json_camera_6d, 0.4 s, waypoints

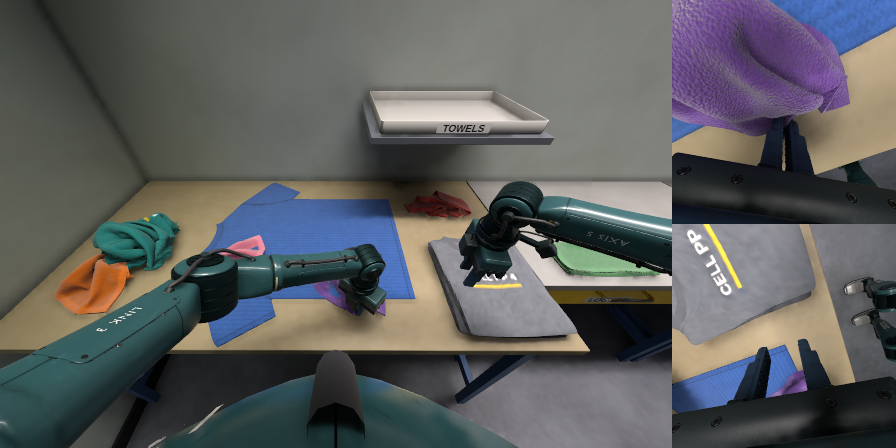R 300 112 545, 2 69 72, -18 71 -68, 34. L 60 231 654, -3 72 69, 75 47 -46, 5. Base. Head 0 42. Camera 1433, 0 -74 -67
{"right": {"position": [0.300, 0.112, 0.545], "rotation": [0.983, 0.117, -0.142, -0.182, 0.715, -0.675], "gripper": 0.034}, "left": {"position": [0.060, 0.231, 0.654], "rotation": [0.656, -0.504, 0.562, 0.754, 0.470, -0.458], "gripper": 0.005}, "base": [0.000, 0.000, 0.000], "head": [-0.001, 0.735]}

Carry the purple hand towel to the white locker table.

{"right": {"position": [0.254, 0.143, 0.574], "rotation": [0.983, 0.123, -0.136, -0.183, 0.714, -0.676], "gripper": 0.034}, "left": {"position": [0.006, 0.165, 0.595], "rotation": [0.912, -0.279, 0.302, 0.410, 0.666, -0.623], "gripper": 0.007}, "base": [0.000, 0.000, 0.000], "head": [0.001, 0.737]}
